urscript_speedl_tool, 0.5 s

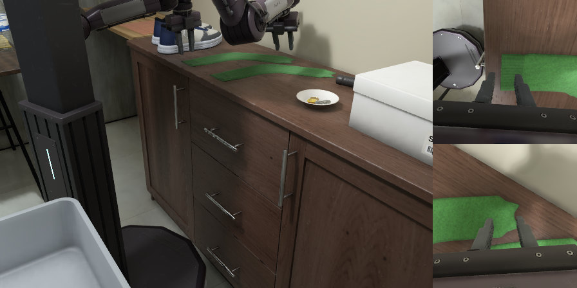R 235 339 1327, 24 91 34, 92 -11 -37, 37. L -105 345 1309, 5 100 3, 84 -6 53, 31. Base. Camera 1256, 0 48 88, 100 0 0

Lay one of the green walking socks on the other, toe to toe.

speedl(in_tool([0.017, 0.007, 0.015, 0.01, 0.01, 0.00]), a=5) # right
rq_move(169) # right
speedl(in_tool([-0.001, -0.001, -0.001, 0.00, 0.00, 0.00]), a=5) # left
rq_move(183) # left
set_base([0.000, 0.000, 0.000])
